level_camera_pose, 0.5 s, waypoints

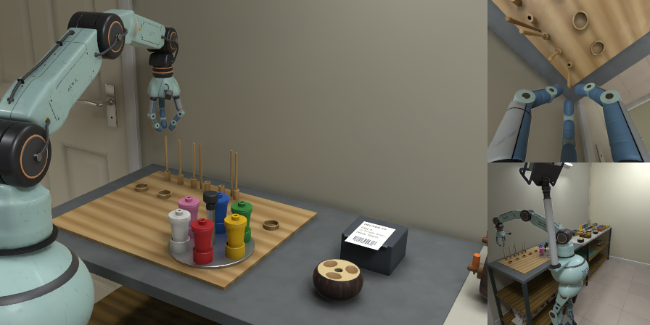R -230 501 1661, 0 100 1, -97 0 23, 22, tips 0 -19 146, 17 10 147, -16 9 147. Base. Camera 683, 0 35 94, 100 -1 0
R442625665500600501403500523022t500500500i500500500m500500500 B500500500

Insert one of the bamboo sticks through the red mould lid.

R442631665500600501403500522022i500499499m499500500
